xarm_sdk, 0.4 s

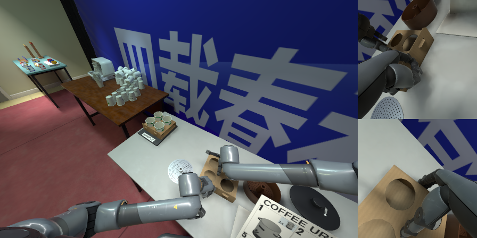R 502 -197 48, -20 2 -98, 88 -44 -19, 96, tips 17 -11 122, 29 101 125, 6 107 125, -13 40 67. L 346 -82 44, -4 9 -99, -58 81 10, 0, tips 35 -77 95, 29 -105 122, 6 -40 65, -13 -38 60. Base. Camera 133 10 708, 75 9 -66, 12 -99 0
right.set_servo_cartesian([502.0, -196.9, 47.6, -169.3, 3.8, 64.1])
right.set_gripper_position(850)
right.move_thumb(17.5, -11.0, 122.3)
right.move_index(28.6, 101.4, 124.9)
right.move_middle(5.6, 106.8, 124.8)
right.move_ring(-13.1, 40.0, 67.1)
left.set_servo_cartesian([346.5, -81.6, 44.0, 174.2, 1.3, -144.3])
left.set_gripper_position(0)
left.move_thumb(35.3, -76.9, 94.7)
left.move_index(29.0, -104.9, 122.3)
left.move_middle(5.6, -40.2, 65.0)
left.move_ring(-13.0, -37.6, 59.6)
base.move(0.0, 0.0, 0.0)

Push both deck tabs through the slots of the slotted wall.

right.set_servo_cartesian([501.0, -196.4, 45.4, -169.4, 3.8, 64.2])
right.set_gripper_position(753)
right.move_thumb(17.4, -10.3, 122.4)
right.move_index(27.6, 96.1, 125.9)
right.move_ring(-13.3, 40.2, 67.6)
left.set_servo_cartesian([349.5, -80.6, 42.8, 173.9, 1.5, -143.7])
left.move_thumb(34.5, -76.9, 94.6)
left.move_index(30.0, -112.8, 119.2)
left.move_middle(5.6, -40.3, 64.9)
left.move_ring(-12.8, -37.8, 58.8)
base.move(0.1, 0.0, 0.0)
